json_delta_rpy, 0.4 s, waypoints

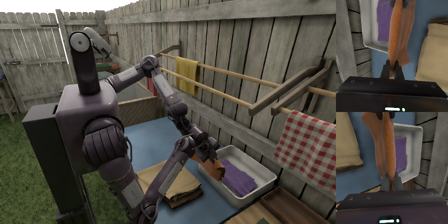R 549 -126 213, 53 6 -85, 84 9 53, 11. L 534 10 215, 53 7 -85, -84 -9 -53, 10. Base. Camera 84 -667 811, 34 83 -44, 92 -39 -1

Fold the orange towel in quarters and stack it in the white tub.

{"right": {"position": {"x": -0.6, "y": 0.4, "z": 0.7}, "rotation": {"roll": -0.1, "pitch": -0.1, "yaw": -0.2}, "grip": 0.07}, "left": {"position": {"x": -0.6, "y": 0.8, "z": 0.4}, "rotation": {"roll": -0.1, "pitch": -0.1, "yaw": -0.1}, "grip": 0.07}, "base": {"forward": 18.3, "left": -51.2, "turn_left": -0.7}}
